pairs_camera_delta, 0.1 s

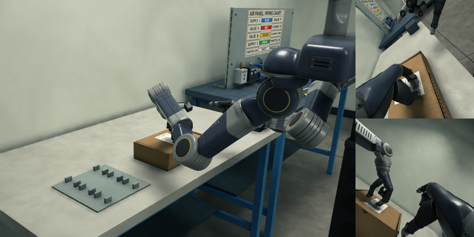R 159 -8 1464, -77 36 52, -45 -89 -4, 72, tips 15 -13 123, 15 105 124, 6 43 74, -10 40 66, -21 40 59. L -3 83 1447, -4 95 32, -48 26 -84, 15, tips 16 -34 123, 23 -62 124, 6 -65 124, -10 -40 64, -21 -39 58. Base. Camera 610, 4 -95 -31

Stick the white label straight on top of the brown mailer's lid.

R: position x=-1 y=+0 z=+0 grip=+1 thumb thumb_x=+0 thumb_y=+0 thumb_z=+0 index index_x=+0 index_y=+0 index_z=+0 middle middle_x=+0 middle_y=+0 middle_z=+0 ring ring_x=+0 ring_y=+0 ring_z=+0 little little_x=+0 little_y=+0 little_z=+0 | L: position x=-1 y=+7 z=+1 rotation rx=-0.7 ry=+0.0 rz=-0.1 grip=-14 thumb thumb_x=+1 thumb_y=-12 thumb_z=-4 index index_x=-1 index_y=+4 index_z=-1 middle middle_x=+0 middle_y=+4 middle_z=-1 ring ring_x=+0 ring_y=+0 ring_z=-3 little little_x=+1 little_y=-1 little_z=-3
